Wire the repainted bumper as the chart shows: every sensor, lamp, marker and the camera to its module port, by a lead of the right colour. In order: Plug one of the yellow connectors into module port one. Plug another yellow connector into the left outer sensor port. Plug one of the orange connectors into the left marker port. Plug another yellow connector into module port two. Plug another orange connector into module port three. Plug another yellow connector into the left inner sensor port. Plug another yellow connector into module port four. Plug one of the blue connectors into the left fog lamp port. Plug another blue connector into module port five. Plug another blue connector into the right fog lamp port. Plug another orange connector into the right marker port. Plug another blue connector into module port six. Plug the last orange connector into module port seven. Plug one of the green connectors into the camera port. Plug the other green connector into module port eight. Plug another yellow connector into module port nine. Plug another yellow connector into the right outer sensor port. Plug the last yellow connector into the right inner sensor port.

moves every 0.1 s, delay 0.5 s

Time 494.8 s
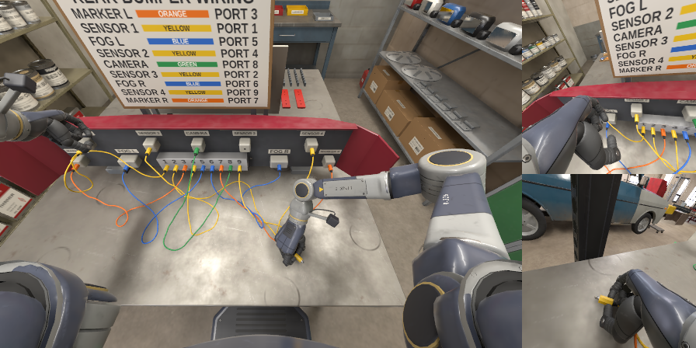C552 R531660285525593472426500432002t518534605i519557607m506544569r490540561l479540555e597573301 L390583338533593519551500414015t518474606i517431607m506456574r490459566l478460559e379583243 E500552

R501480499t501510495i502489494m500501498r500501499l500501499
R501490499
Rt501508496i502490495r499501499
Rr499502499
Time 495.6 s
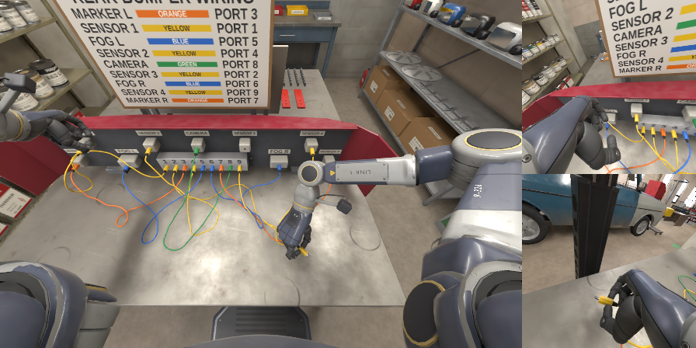C552 R531640285525593472426500432002t518534606i518558608m506545563r490542556l478542551e601560300 L390583338533593519551500414015t518474606i517431607m506456574r490459566l478460559e379583243 E500552

R495496504501492500500
R490493509503485498500
R485491514504478497500
R482490516505474497500
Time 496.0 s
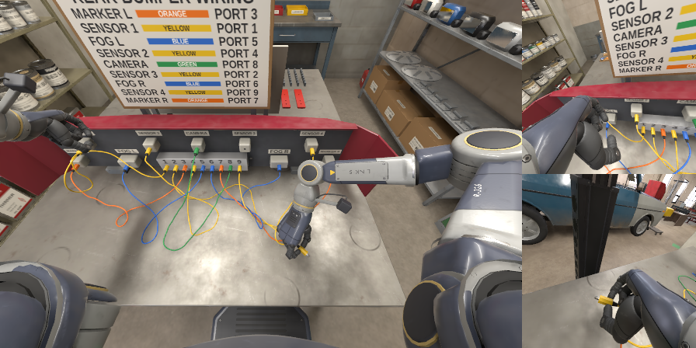C552 R531640285525593472426500433003t518534606i518558608m506545562r490543556l478542551e600560300 L390583338533593519551500414015t518474606i517431607m506456574r490459566l478460559e379583243 E500552

R481489518506472497500
R481488518507471498500
R481487517507470499500
R482488517506470499500
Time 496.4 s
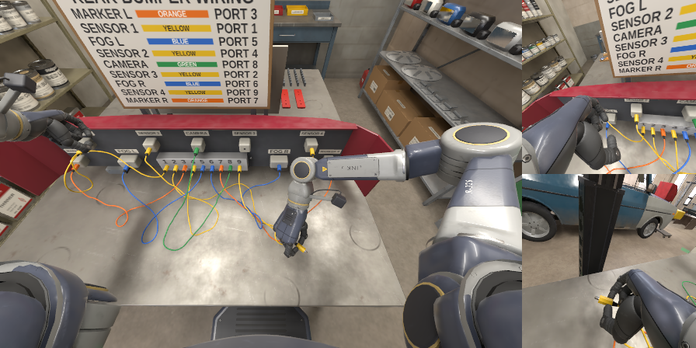C552 R528639287530593478435502424003t518534606i518558608m506545562r490543556l478542551e594558304 L390583338532593519551500414015t518474606i517431607m506456574r490459566l478460559e379583243 E500552

R482488518507471500500
R483488518507471501500
R484488518507471501500
R485488518506472501500
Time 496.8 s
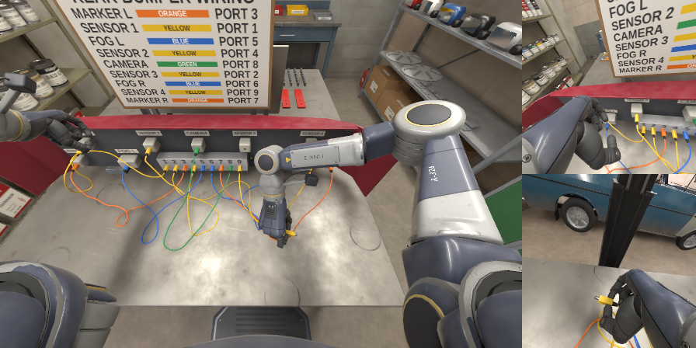C552 R521634296538592500472512405003t518534606i518558608m506545562r490543556l478542551e574554313 L390583338533593519551500414015t518474606i517431607m506456574r490459566l478460559e379583243 E500552

R485488518506472502500
R484488518506471504500
R484488519506471504500
R485488520505471505500
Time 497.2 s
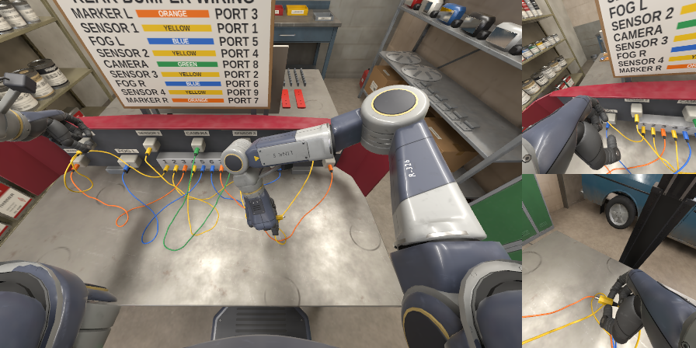C552 R512629305532591525516521404003t518534606i518558608m506545562r490543556l478542551e558549315 L390583338533593519551500414015t518474606i517431607m506456574r490459566l478460559e379583243 E500552

R484488520504471505500
R484487522503471506500
R483487523502471507500
R484487524502472507500
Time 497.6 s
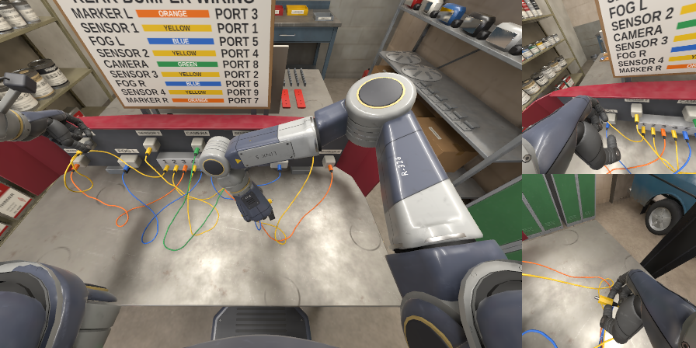C552 R504624315514589544554530421003t518534606i518558608m506545562r490543556l478542551e550544314 L390583338533593519551500414015t518474606i517431607m506456574r490459566l478460559e379583243 E500552

R485490524501474507500
R489495525501480506500t500508496
R492500525501486504500
R496506523500492502500
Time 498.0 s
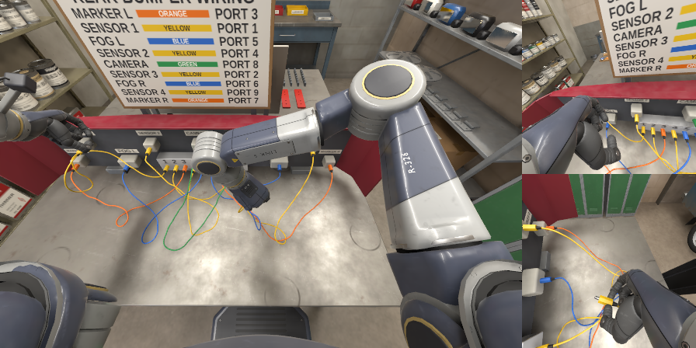C552 R495618324486586549579540453003t518534606i518558608m506545562r490543556l478542551e550539313 L390583338533593519551500414015t518474606i517431607m506456574r490459566l478460559e379583243 E500552

R499509519
R501507514
R501504508
hold
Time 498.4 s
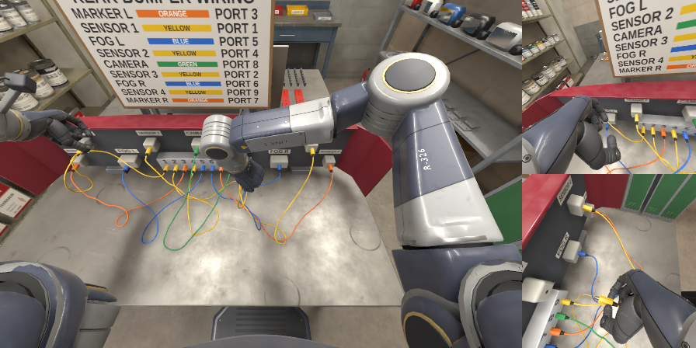C552 R488614335461583540586548485003t518534606i518558608m506545562r490543556l478542551e555538312 L390583338533593519551500414015t518474606i517431607m506456574r490459566l478460559e379583243 E500552

hold
R501500499
hold
hold
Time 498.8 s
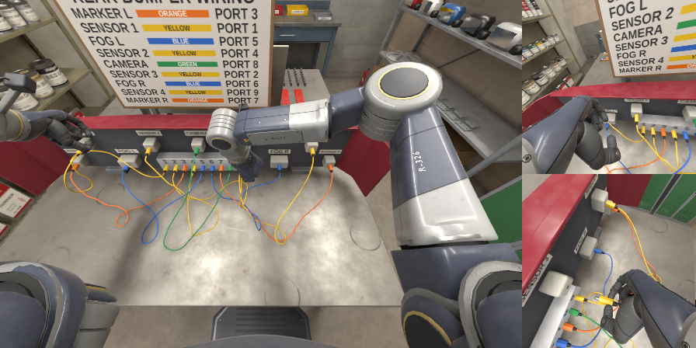C552 R486617344456582537586550491003t517534606i518558608m506545562r490543556l478542551e555541313 L390583338533593519551500414015t518474606i517431607m506456574r490459566l478460559e379583243 E500552

hold
hold
hold
hold
R502499506499502501500
